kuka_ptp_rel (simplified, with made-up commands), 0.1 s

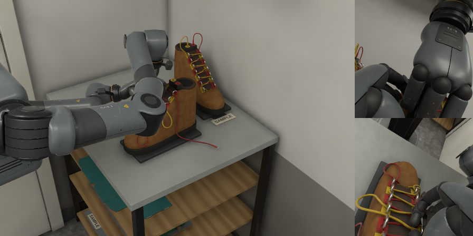R joints 73 19 -58 75 78 -94 -96, 608 44 164, 51 -9 -86, -80 33 -51, 0, tips 17 37 107, 25 57 109, 6 43 73, -13 41 65. L joints 7 30 -31 103 19 2 63, 611 61 162, 39 -87 -31, -83 -18 -53, 0, tips 17 -39 107, 24 -53 109, 6 -45 66, -13 -41 59. Torso joints 664. Base. Camera -100 -944 951, 51 64 -58, 78 -62 0

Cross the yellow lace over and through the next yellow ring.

R: PTP_REL {A1 -0.03, A2 0.11, A3 0.04, A4 0.25, A5 0.02, A6 -0.08, A7 0.12}
R: SET_thumb({thumb_x -0.1, thumb_y -1.3, thumb_z 0.3})
R: SET_ring({ring_x 0.1, ring_y -0.1, ring_z 1.2})
